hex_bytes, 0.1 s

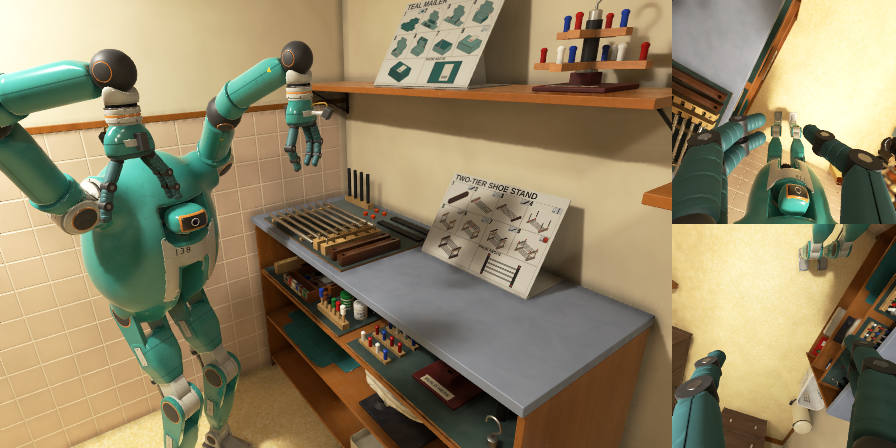R -379 233 766, 0 100 0, 49 0 87, 126, tips 0 -75 146, 12 74 147, -12 74 147. L -86 222 1011, 0 100 0, -49 0 -87, 40, tips 0 29 145, 12 -28 147, -12 -28 147. Base. Camera 1485, -1 36 93, 100 4 0

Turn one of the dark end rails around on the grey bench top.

8008008008008008000008008008008008008008008008008067058797FA8017D8AF3800800800800800800800800800800800800
